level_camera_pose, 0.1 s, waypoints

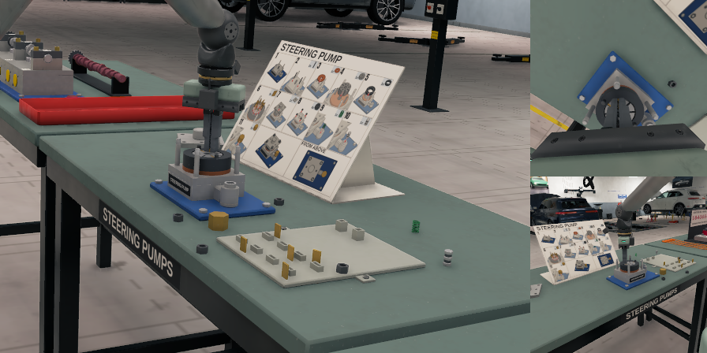R -77 369 1631, 0 100 0, 97 0 -26, 1. Base. Camera 460, 2 25 97, 100 -7 0
R481592658500600500597500474001 B500500500

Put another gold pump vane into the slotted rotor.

R481593658500600500596500474000
